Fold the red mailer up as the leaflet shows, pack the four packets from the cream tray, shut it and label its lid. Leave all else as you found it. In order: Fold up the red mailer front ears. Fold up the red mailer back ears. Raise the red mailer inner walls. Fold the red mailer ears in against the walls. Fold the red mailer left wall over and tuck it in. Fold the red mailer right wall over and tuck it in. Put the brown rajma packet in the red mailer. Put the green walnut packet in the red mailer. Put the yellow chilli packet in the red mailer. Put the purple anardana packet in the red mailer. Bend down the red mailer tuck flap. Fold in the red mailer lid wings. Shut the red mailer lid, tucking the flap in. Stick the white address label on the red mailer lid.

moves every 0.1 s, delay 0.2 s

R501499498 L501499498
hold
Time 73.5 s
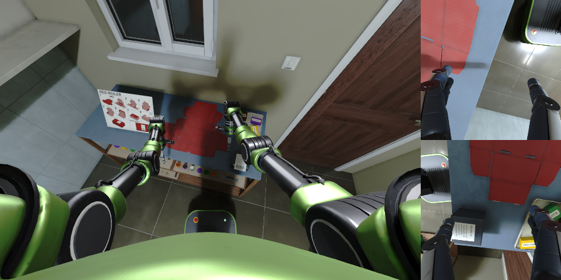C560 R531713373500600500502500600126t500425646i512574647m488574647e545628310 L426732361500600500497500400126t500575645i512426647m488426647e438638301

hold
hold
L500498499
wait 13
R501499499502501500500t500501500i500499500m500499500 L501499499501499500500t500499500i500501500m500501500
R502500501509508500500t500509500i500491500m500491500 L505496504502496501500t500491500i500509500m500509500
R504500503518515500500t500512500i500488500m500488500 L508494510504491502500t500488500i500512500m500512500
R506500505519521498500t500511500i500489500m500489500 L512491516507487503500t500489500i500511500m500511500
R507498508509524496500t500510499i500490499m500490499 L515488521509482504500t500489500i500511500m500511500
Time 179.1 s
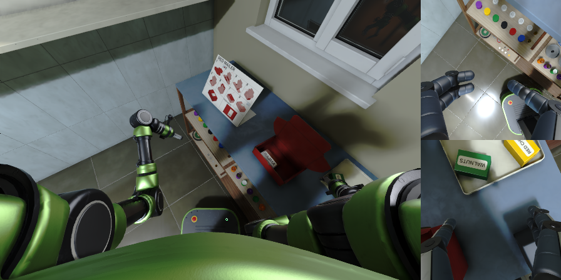C560 R646687283536593506518500402125t500429645i512571647m488571647e548657241 L449682363510593536591506460052t500536633i512466634m488466634e441654269

R560509537501517497500
R548511529501513497500
R530509519500509498500
hold
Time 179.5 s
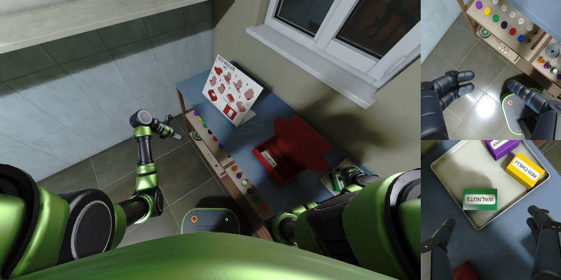C560 R668689294539592498496500400125t500429645i512571647m488571647e567656247 L449683363510593536591506460052t500536633i512466634m488466634e441654268

hold
hold
hold
hold
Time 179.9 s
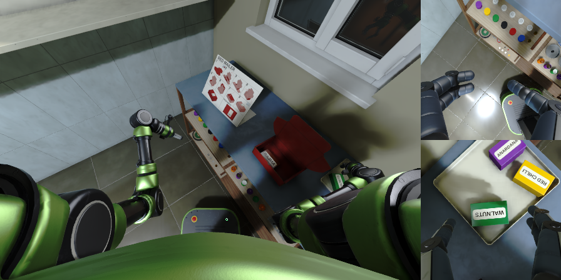C560 R676691299540592495489500401125t500429645i512571647m488571647e573655250 L449682363510593536591506460052t500536633i512466634m488466634e441654268

R503512501501499500500
R506524501
R507533501500498500500
R506535501
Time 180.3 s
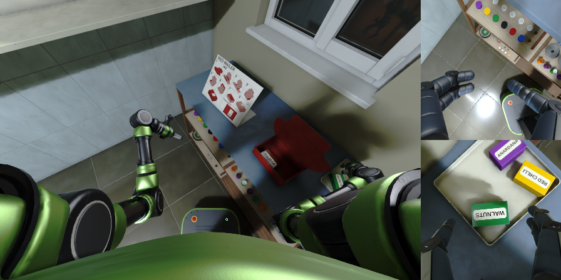C560 R676692299540591495489500401125t500429645i512571647m488571647e573655251 L449683363510593536591506460052t500536633i512466634m488466634e441654268

R504534501
R502531500
R500522499
hold
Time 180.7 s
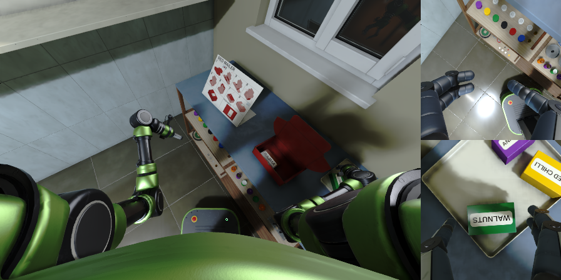C560 R678703300540592496490500400125t500429645i512571647m488571647e575655251 L449682363510593536591506460052t500536633i512466634m488466634e441654268

R499504499
hold
hold
R499501499500500500500t500505500i500496500m500496500
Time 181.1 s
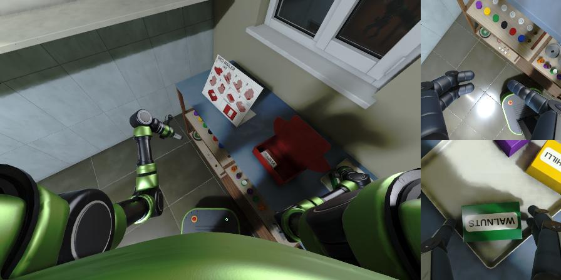C560 R679708300540591496491500400125t500428645i512571647m488571647e575655251 L449682363510593536591506460052t500536633i512466634m488466634e441654268

Rt500506500i500495500m500495500
Rt500507501
Rt500508501i500496500m500496500
Rt500508501i500496500m500496500
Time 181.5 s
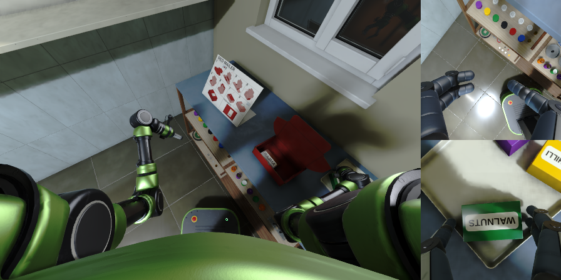C560 R679709300540591497490501400121t500430644i512567647m488567647e575655251 L449683363510593536591506460052t500536633i512466634m488466634e441654268

Rt500508501i500496500m500496500
Rt500508501i500496500m500496500
Rt500508501i500496500m500496500
Ri500496500m500496500
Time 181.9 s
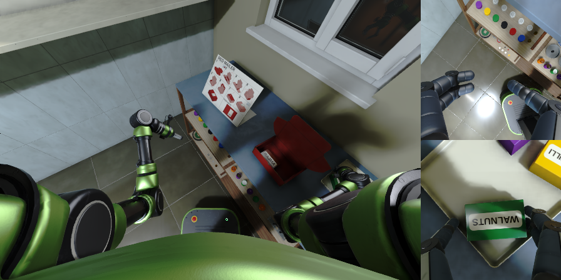C560 R679708300540591497491501400111t500434645i512563647m488563647e575655251 L449683363510593536591506460052t500536633i512466634m488466634e441654268

Rt500508501i500496500m500496500
Ri500501500m500501500
Rt500508501i500501500m500501500
Rt500508501
Rt500508501
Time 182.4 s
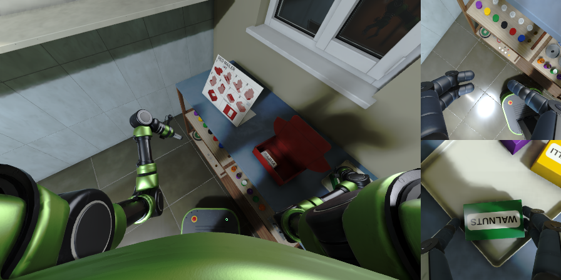C560 R679708300541591497491501400104t500438644i512559647m488559647e575655251 L449683363510593536591506460052t500536633i512466634m488466634e441654268

Rt500508501
Rt500508501
Rt500508501
Rt500508501i500499500m500499500
hold
Rt500506502i500497501m500497501
Rt500512502i500492502m500492502
Rt500520502i500486502m500486502
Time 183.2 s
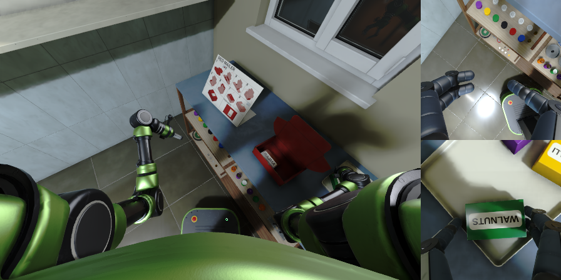C560 R679708300541591497491501400104t500440644i512562646m488562646e575655251 L449683363510593536591506460052t500536633i512466634m488466634e441654268

R500501499t500526500i500482501m500482501
Rt500524500
Rt500523499i500483500m500487500
Rt500523499i500482500m500486500
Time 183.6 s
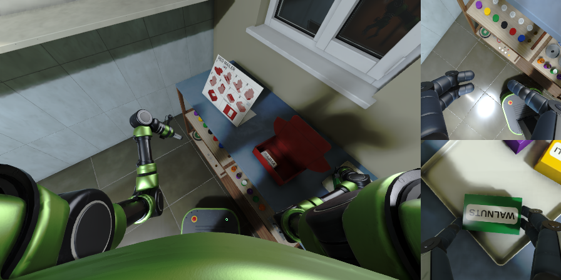C560 R679708300541591498491501400092t500445645i512556648m488553648e575655251 L449683363510593536591506460052t500536633i512466634m488466634e442654268

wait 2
R499488498
R499473498
R499452499
R495441497499499500500
